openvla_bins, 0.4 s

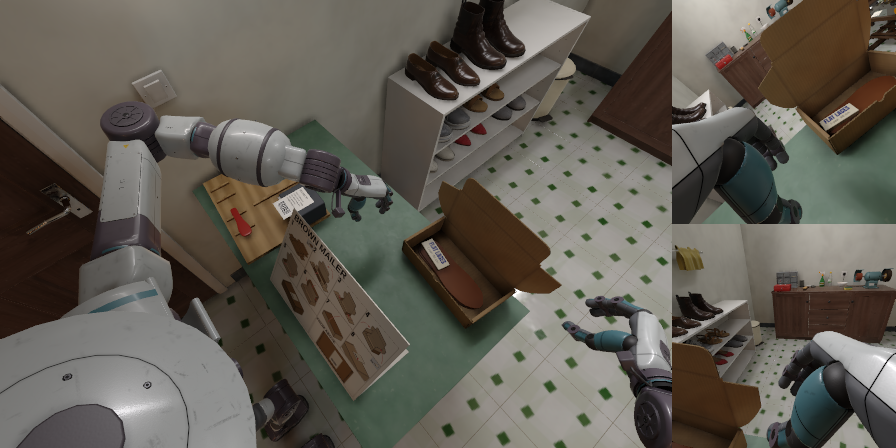R 519 195 661, -18 -3 98, 83 -53 14, 50, tips 21 23 153, 30 93 154, 6 93 154. L 97 -35 921, 9 50 86, -92 37 -12, 54, tips 21 -21 153, 30 -95 155, 6 -96 154. Base. Camera 1735, -7 -50 -86

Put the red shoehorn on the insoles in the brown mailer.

128 128 128 128 128 128 106 128 128 128 128 128 128 128 128 128 66 95 147 128 127 126 98 128 121 127 128 131 128 128 129 128 128 128 128
